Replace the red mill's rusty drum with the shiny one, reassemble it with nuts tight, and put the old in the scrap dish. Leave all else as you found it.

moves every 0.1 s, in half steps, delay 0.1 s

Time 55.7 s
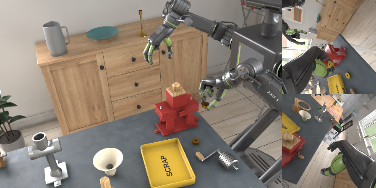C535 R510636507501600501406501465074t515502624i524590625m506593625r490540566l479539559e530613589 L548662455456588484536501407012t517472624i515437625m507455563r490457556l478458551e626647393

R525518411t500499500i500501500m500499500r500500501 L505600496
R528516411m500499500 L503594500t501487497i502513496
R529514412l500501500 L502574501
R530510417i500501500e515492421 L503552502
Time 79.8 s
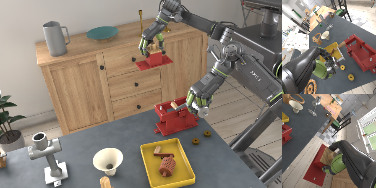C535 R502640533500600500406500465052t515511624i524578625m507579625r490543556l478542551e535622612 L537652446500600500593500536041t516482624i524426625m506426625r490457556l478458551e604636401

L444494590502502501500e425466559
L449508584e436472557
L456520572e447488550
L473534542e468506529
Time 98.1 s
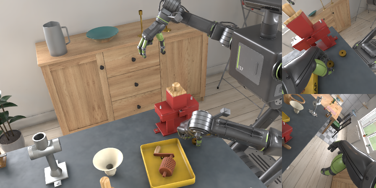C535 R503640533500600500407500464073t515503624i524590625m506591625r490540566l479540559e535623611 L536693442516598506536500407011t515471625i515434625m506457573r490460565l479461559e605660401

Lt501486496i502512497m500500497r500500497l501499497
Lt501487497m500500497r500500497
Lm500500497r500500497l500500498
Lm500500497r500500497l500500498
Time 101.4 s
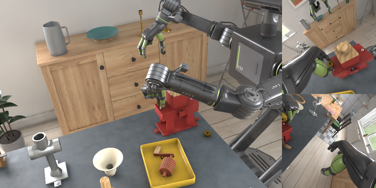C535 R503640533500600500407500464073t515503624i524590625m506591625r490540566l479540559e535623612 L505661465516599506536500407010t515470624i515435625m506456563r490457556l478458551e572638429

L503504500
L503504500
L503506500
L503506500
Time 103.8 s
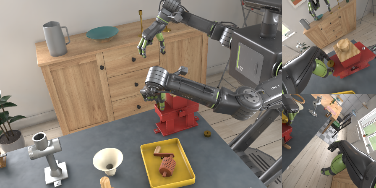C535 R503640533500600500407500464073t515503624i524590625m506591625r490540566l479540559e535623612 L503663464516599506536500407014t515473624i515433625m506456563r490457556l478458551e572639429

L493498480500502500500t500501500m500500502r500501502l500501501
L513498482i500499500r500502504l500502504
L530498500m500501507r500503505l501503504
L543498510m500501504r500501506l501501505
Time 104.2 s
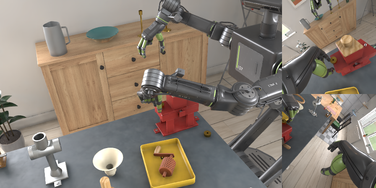C535 R502640534500600500407500464073t515503624i524590625m506591625r490540566l479540559e535623612 L502663461516598506535500406015t515474624i515433625m506456565r490458558l478460553e570637432

L556498500m500500503r500501504
L546498502i501506500m500500502r500499503l500500503
L512498534i502510499r500500502
L481500545i501509499m500500502
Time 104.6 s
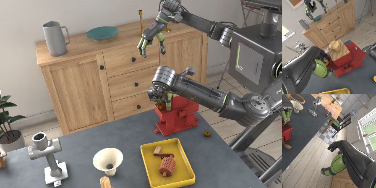C535 R503640534500600500407500464073t515503624i524590625m506591625r490540566l479540559e535623612 L510663463516599506535500406017t515474624i514427626m507456569r490459563l478461557e576642423

L465500519i500502500m500500502r500501501l501500501
L459498494i500499500m500500502r500500501
L452498501m500500502r500500501
L462498497t492494499m500500502l500500501
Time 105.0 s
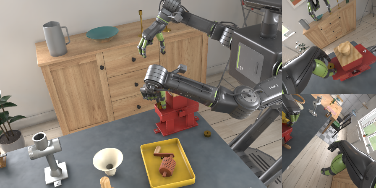C535 R503640533500600500407500464073t515503624i524590625m506591625r490540566l479540559e535623611 L503663467517598506536500407022t521482626i515433625m507457572r490460565l479461559e571640431

L494498468t493488498
L524498455t497490498e521500459
L540496480t500498500e527514448
L546496502t502501500e529520452
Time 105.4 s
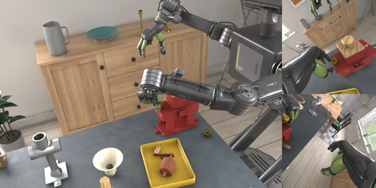C535 R502640534500600500407500464073t515503624i524590625m506591625r490540566l479540559e535623612 L502663462516598506535500406012t513472624i515433625m507457574r490460566l479461559e570637433

L554498498i500501500e533524450
L545498504i501506499e528518463
L510498533t501501500i501509499
L481498545i501507499
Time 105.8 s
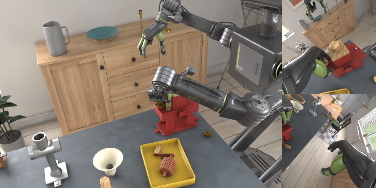C535 R503640534500600500407500464073t515503624i524590625m506591625r490540566l479540559e535623612 L510663464516599506535500406015t515473624i515431625m507457574r490460566l479461559e576642423

L467500517i500501500
L459498494i500499500
L452498501t496499500
L460498497t492494499
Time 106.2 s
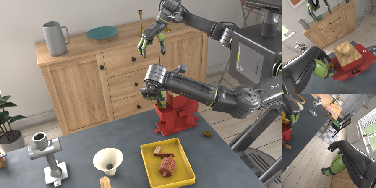C535 R503640533500600500407500464073t515503624i524590625m506591625r490540566l479540559e535623611 L503663467517598506536500407022t521482625i515433625m507457574r490460566l479461559e571639431

L493498467t493488499
L524498455t497491499
L540498480t501498500
L548498503t502501500
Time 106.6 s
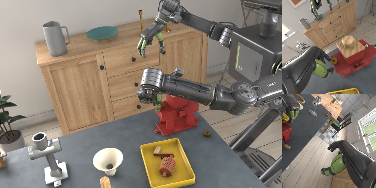C535 R502640534500600500407500464073t515503624i524590625m506591625r490540566l479540559e535623612 L502663462516598506535500406013t513472624i515433625m507457574r490460566l479461559e570638433

L555498497i500501500e536520447
L543500503e526510462
L511498536i501509499
L481498545i501507499
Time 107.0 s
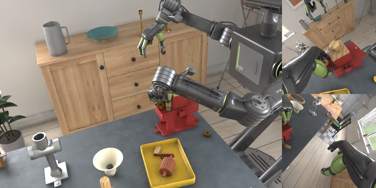C535 R503640534500600500407500464073t515503624i524590625m506591625r490540566l479540559e535622612 L510663464516599506535500406015t515474624i515430626m507457574r490460566l479461559e576642423

L465500516i500501500
L459498494
L452498501
L461498495t492494499
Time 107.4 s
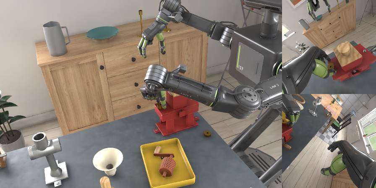C535 R503640533500600500407500464073t515503624i524590625m506591625r490540566l479540559e535623612 L503663467517598506536500407022t521482625i515433625m507457574r490460566l479461559e571639431

L493498467t494488498
L524498455t498491499
L540496480t501498500
L548498503t502501500
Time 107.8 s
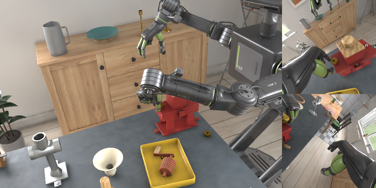C535 R502640534500600500407500464073t515503624i524590625m506591625r490540566l479540559e535623612 L502663462516598506535500406012t513472624i515433625m507457574r490460566l479461559e570638433

L554498498
L543498503t501502500e528514463
L512498534i501509499e498500503
L481498545i501508499e476492535
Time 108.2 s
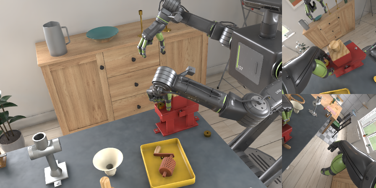C535 R503640534500600500407500464073t515503624i524590625m506591625r490540566l479540559e535622612 L510663464516599506535500406015t515474624i515430626m507457574r490460566l479461559e576642423

L467500517i500502499e471486541
L459500494i500499500
L452498501t496499500
L460498497t492494499
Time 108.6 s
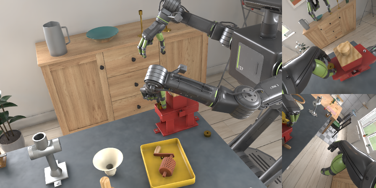C535 R503640533500600500407500464073t515503624i524590625m506591625r490540566l479540559e535623611 L503663467517598506536500407022t521482625i515433625m507457574r490460566l479461559e571639430

L493498467t493488499
L524498455t497490499
L540496480t501498500
L548498503t502501500
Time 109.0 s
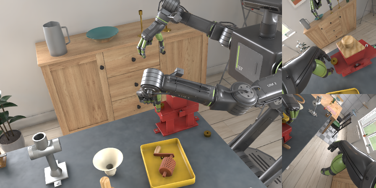C535 R502640534500600500407500464073t515503624i524590625m506591625r490540566l479540559e535623612 L502663462516598506535500406012t513472624i515433625m507457574r490460566l479461559e570638433

L555498497
L550500487t501502500i501506499e532512454
L528500486i501509499
L509498492i501509499
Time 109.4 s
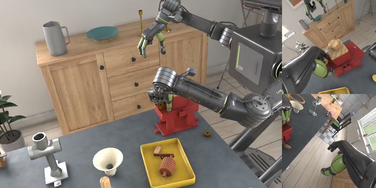C535 R503640534500600500407500464073t515503624i524590625m506591625r490540566l479540559e535623612 L511663462516599506535500406016t515474624i515430626m507457574r490460566l479461559e577642422

Li500502500
Li500499500
L495498516
L484498548
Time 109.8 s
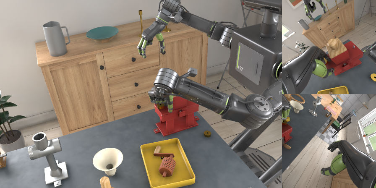C535 R502640533500600500407500464073t515503624i524590625m506591625r490540566l479540559e535623612 L511663461516598506535500406014t515474624i515433625m507457574r490460566l479461559e578642421

L474498553
L469498517
L462498491
L451498498t496497500
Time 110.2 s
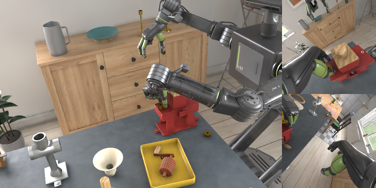C535 R503640534500600500407500464073t515503624i524591625m506591625r490540566l479540559e535623612 L505663468517598506535500406018t520478625i515433625m507457574r490460566l479461559e573641428

L460498497t492493499
L494498468t494488498
L524498455t498490498
L540496480t501499500
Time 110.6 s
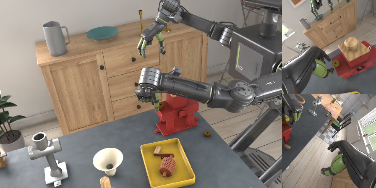C535 R502640534500600500407501464073t515503624i524590625m506591625r490540566l479540559e535623611 L500663463517598506535500406014t513473624i515433625m507457574r490460566l479461559e568637436

L548496503
L555498497t502503501i500501500e537514445
L543498503i501506499e525512464
L510498533i501509499e495506506
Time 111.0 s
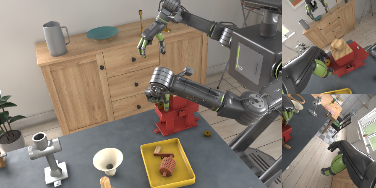C535 R502640534500600500407500464073t515503624i524591625m506591625r490540566l479540559e535623612 L510663463516599506535500406017t515474624i514426626m507457574r490460566l479461559e575641424

L481500545i501506499e473494535
L467500517i500501500
L459498494i500499500
L452496501
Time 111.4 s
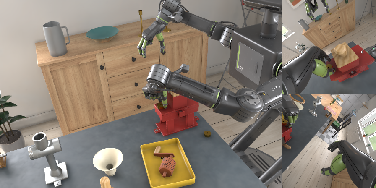C535 R503640533500600500407500464073t515503624i524590625m506591625r490540566l479540559e535622612 L505663468517598506535500406017t521477625i515433625m507457574r490460566l479461559e573641428

L461498495t492494498
L493498467t493488498
L524498455t497490498
L539496482t500498500
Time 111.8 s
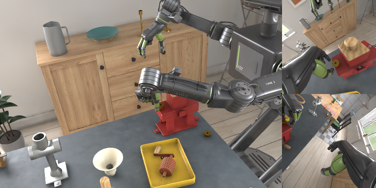C535 R502640534500600500407500464073t515503624i524590625m506591625r490540566l479540559e535622612 L500663463517598506535500406014t513474624i515432625m507457574r490460566l479461559e568637436

L548496503t502501500
L555498497t502502501i500501500
L543500503i501506499e525512464
L509498534i501509499
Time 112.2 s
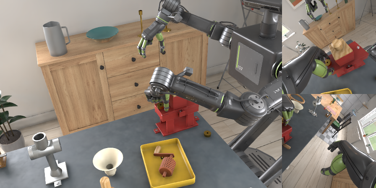C535 R502640534500600500407500464073t515503624i524590625m506591625r490540566l479540559e535622612 L509663463516599506535500406018t515474624i514426626m507457574r490460566l479461559e575642424

L481498545i501507499
L467500517i500501500
L459498494
L452498501
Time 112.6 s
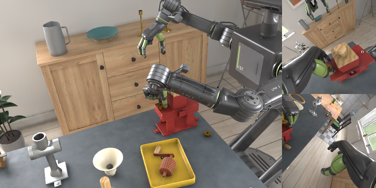C535 R503640533500600500407500464073t515503624i524590625m506591625r490540566l479540559e535623612 L505663468517598506535500406017t521477625i515434625m507457574r490460566l479461559e573641428

L461498495t492494498i500499500
L493498467t493488498
L524498455t497490498
L540496480t500498500
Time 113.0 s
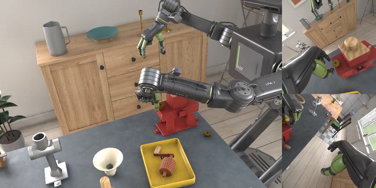C535 R502640534500600500407500464073t515503624i524590625m506591625r490540566l479540559e535623611 L500664463517598506535500406014t513474624i515432625m507457574r490460566l479461559e568637436

L548496503t502501500
L554498498t502503501e538518446
L545498504i501506500
L512498534i501509499
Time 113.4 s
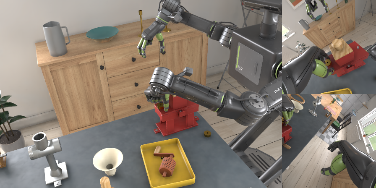C535 R502640534500600500407500464073t515503624i524590625m506591625r490540566l479540559e535623612 L509663463516599506535500406018t514474624i515426626m507457574r490460566l479461559e575641424

L481498545i500506499
L465500516i500501500
L459498494
L452498501i500499500
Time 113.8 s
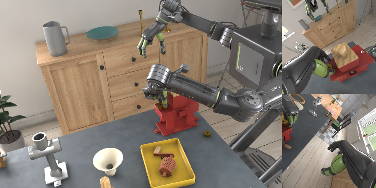C535 R503640533500600500407500464073t515503624i524590625m506591625r490540566l479540559e535623611 L505663468517598506535500406018t520477625i515433625m507457574r490460566l479461559e573641428

L461500498t494493499
L493498467t495488498
L524496453t498490498
L540496480t500498499
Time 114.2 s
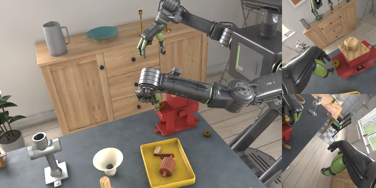C535 R502640534500600500407500464073t515503624i524590625m506591625r490540566l479540559e535623611 L500663463517598506535500406014t514473624i515432625m507457574r490460566l479461559e568637436

L548498503t501501500
L554498498t501503501e538518446
L546500505i502507500
L513498535i501510499
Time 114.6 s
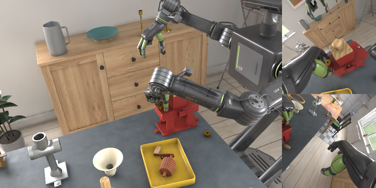C535 R502640534500600500407500464073t515503624i524591625m506591625r490540566l479540559e535623612 L509663463516599506535500406018t514474624i514424626m507457574r490460566l479461559e575641424

L481498545
L465500516i500501500
L459500494i500499500
L452498501
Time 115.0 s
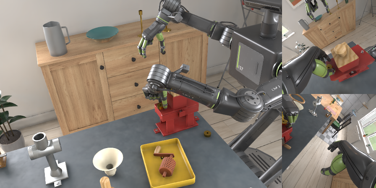C535 R503640533500600500407500464073t515503624i524590625m506591625r490540566l479540559e535623612 L505664467517598506535500406018t519478625i515433625m507457574r490460566l479461559e573641428

L460496497t493494499
L493498467t491487498
L522498454t496489498
L539496479t500498499
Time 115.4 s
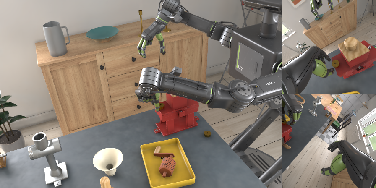C535 R502640534500600500407500464073t515503624i524590625m506591625r490540566l479540559e535623611 L500664463517598506535500406014t514474624i515432625m507457574r490460566l479461559e568637436

L536496512t502502500
L519498522
L506498515
L501498506i500502500
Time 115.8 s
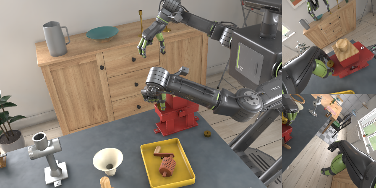C535 R503640533500600500407500464073t515503624i524590625m506591625r490540566l479540559e535623612 L505663465516599506535500406015t515474624i515431625m507457574r490460566l479461559e572641428

L502498501
hold
hold
hold
hold
